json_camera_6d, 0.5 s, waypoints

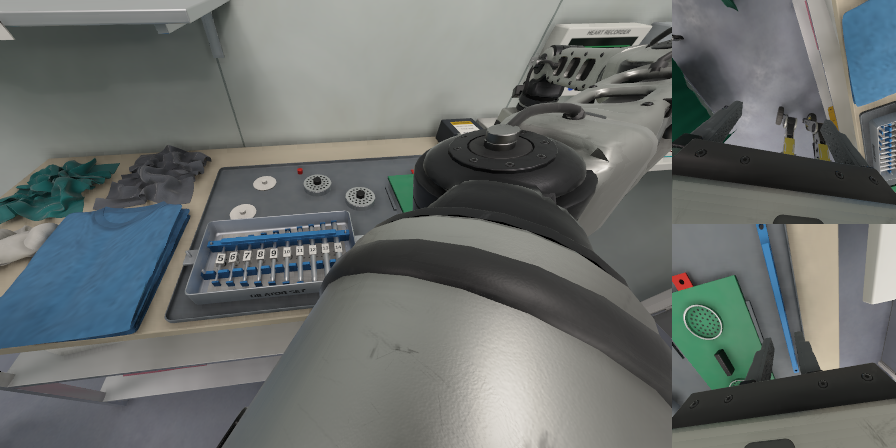R 440 -174 622, 0 67 74, 99 -8 7, 30. L -518 195 107, 0 67 74, 50 -64 58, 110. Base. Head -60 48. Camera 466, 0 -67 -74
{"right": {"position": [0.440, -0.174, 0.622], "rotation": [-0.113, -0.734, 0.670, 0.994, -0.085, 0.074], "gripper": 0.030}, "left": {"position": [-0.518, 0.195, 0.107], "rotation": [-0.867, -0.370, 0.334, 0.499, -0.644, 0.581], "gripper": 0.110}, "base": [0.000, 0.000, 0.000], "head": [-1.047, 0.836]}

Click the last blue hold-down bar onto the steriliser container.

{"right": {"position": [0.439, -0.108, 0.695], "rotation": [-0.113, -0.740, 0.664, 0.994, -0.085, 0.074], "gripper": 0.030}, "left": {"position": [-0.518, 0.195, 0.107], "rotation": [-0.867, -0.370, 0.334, 0.499, -0.644, 0.581], "gripper": 0.110}, "base": [0.000, 0.000, 0.000], "head": [-1.047, 0.836]}
